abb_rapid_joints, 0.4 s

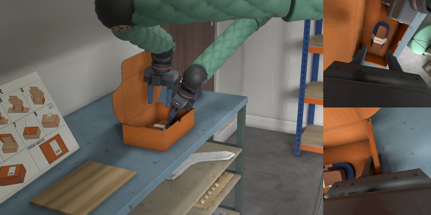R joints 78 16 -116 94 41 -60 86, 777 91 23, 49 6 -87, 25 -97 7, 23. L joints 90 48 -115 111 74 -65 -4, 719 226 138, 10 2 -99, -94 -31 -10, 56. Torso joints 859. Base. Camera -385 1430 724, 63 -69 -35, -75 -67 -2
T_ROB_R: MoveAbsJ [78.5,15.8,-115.6,94.0,40.9,-60.5,85.8], vmax, fine, tool0;
T_ROB_R: g_MoveTo 22.5;
T_ROB_L: MoveAbsJ [89.9,47.7,-114.6,110.8,73.8,-65.4,-3.9], vmax, fine, tool0;
T_ROB_L: g_MoveTo 55.8;
Set_torso [859.4];
Set_base [0.0,0.0,0.0];

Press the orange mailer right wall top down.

T_ROB_R: MoveAbsJ [78.3,15.9,-115.7,94.0,40.0,-60.2,86.2], vmax, fine, tool0;
T_ROB_L: MoveAbsJ [97.8,52.2,-112.9,121.1,62.5,-72.1,10.0], vmax, fine, tool0;
T_ROB_L: g_MoveTo 58.8;
Set_torso [856.5];
